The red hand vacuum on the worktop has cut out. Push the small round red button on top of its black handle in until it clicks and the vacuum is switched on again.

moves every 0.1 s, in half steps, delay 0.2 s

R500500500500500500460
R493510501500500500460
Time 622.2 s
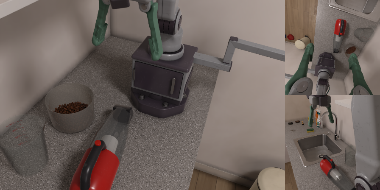C540 R498560349499600500406499535100

R484524500500500500460
R475542500500500500460
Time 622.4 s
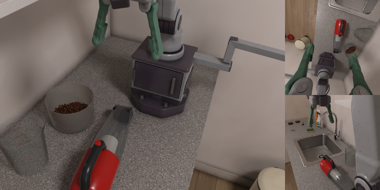C540 R498560349499600500406499535096

R468560500500500500460
R465572501500500500460
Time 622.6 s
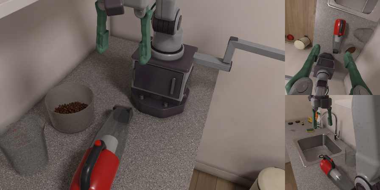C540 R494565349500600500406500535049

R466580500500500500469
R466586500
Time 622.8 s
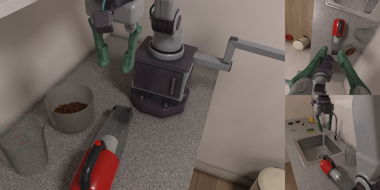C540 R490573350500600500406500535010

R470586500
R475586500
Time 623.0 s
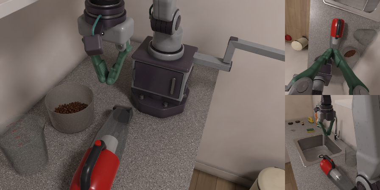C540 R488581350500600500406500535000

R478588499500502500500
R481584501
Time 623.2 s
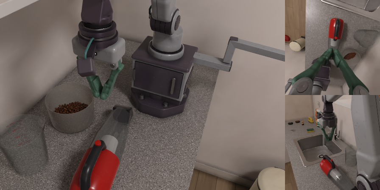C540 R485590350500600500406500535000

R486574501
R491558500
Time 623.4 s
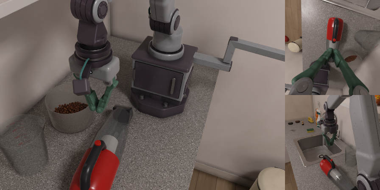C540 R482600350500600501406500535000

R496542500
R497524501
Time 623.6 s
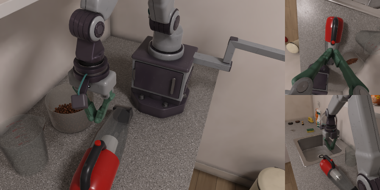C540 R481608350500600501407500536000

R498510499
hold
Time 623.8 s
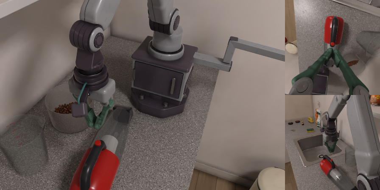C540 R480613350500600500407500536000

hold
R500500500
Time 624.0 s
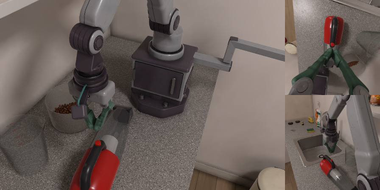C540 R480613350500600500407500535000

R502512501
R501528503
R501542503
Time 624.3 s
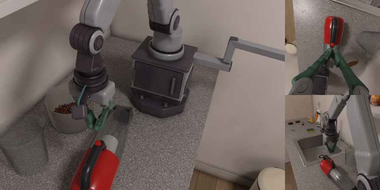C540 R480613350500600500406500535000

R501550503
R501546503
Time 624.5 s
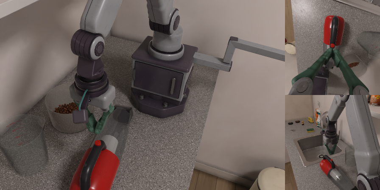C540 R480618350500600500406500535000

R499538502
R500530500
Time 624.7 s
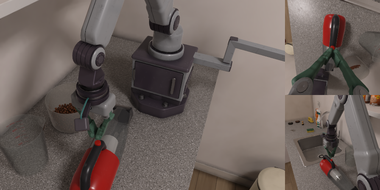C540 R481623350500600500406500535000

R500524500
R500520500
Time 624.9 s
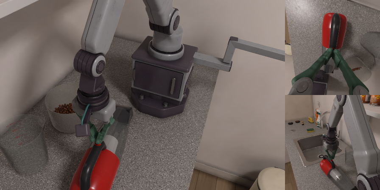C540 R480627350500600500406500535000

R500516500
R500512500
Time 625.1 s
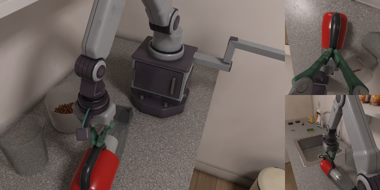C540 R481629350500600500406500535000

R501512503
hold
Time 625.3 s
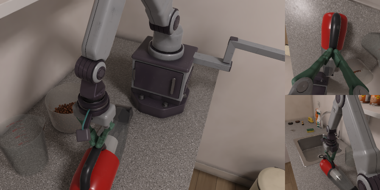C540 R480629350500600500406500535000

hold
R501492503
R500470504500500500540
R501444503500500500540
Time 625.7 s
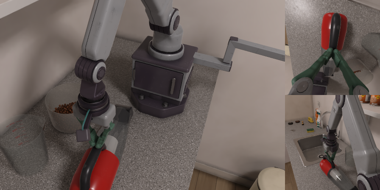C540 R480629350500600500406500535000

R504426505500500500540
R507418508500500500540
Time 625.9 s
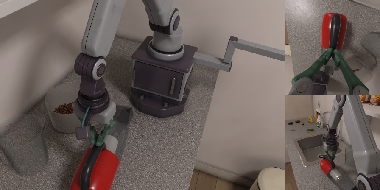C540 R480625350500600500406500535013

R507422513500500500540
R509434516500500500538
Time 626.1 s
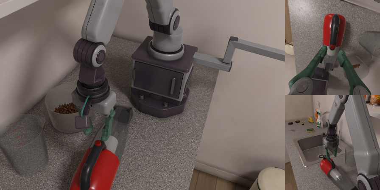C540 R481618351500600500407500535042

R508448518
R507466513
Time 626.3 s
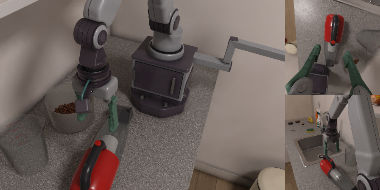C540 R482609352500600499407500536074

R505482507
R503492504
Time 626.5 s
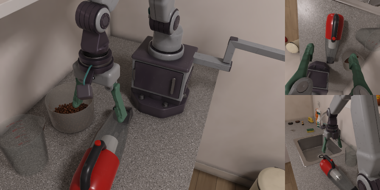C540 R483603354500600499407500536100

hold
hold
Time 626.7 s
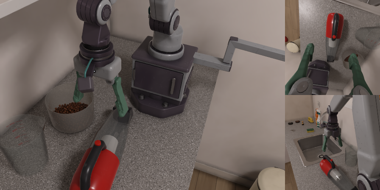C540 R483601355500600499407500536100

hold
hold
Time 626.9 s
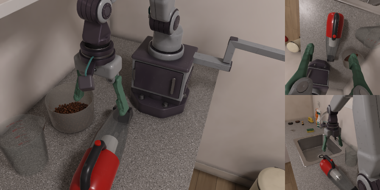C540 R483601355500600500407500536100

hold
hold
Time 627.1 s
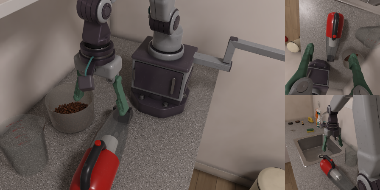C540 R483601355500600500407500536100

hold
hold
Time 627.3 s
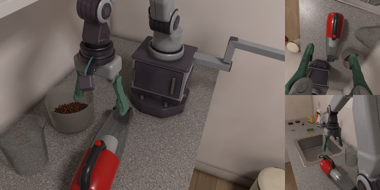C540 R483601355500600500407500536100

hold
hold
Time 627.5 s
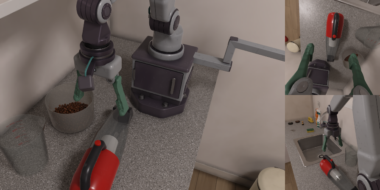C540 R483601355500600500407500536100

hold
hold
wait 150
done
